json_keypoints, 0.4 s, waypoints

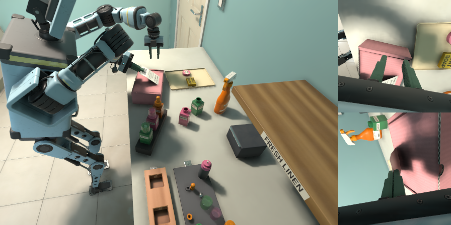R 468 -8 153, 80 -37 -46, -42 20 -89, 0. L 582 101 164, -1 -8 -100, 92 -40 2, 34. Base. Camera 260 -888 735, 29 64 -72, 93 -37 4
{"right": {"points": [371.8, 37.1, 208.8, 472.5, -9.9, 162.2, 464.0, -5.9, 144.3]}, "left": {"points": [583.6, 110.8, 283.6, 606.6, 89.9, 164.6, 557.1, 111.4, 163.5]}, "base": [0.0, 0.0, 0.000]}

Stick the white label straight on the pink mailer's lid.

{"right": {"points": [357.5, 43.7, 166.7, 458.0, -3.4, 120.0, 449.6, 0.5, 102.3]}, "left": {"points": [543.3, 11.5, 270.3, 564.6, -8.1, 150.8, 515.3, 13.8, 150.6]}}
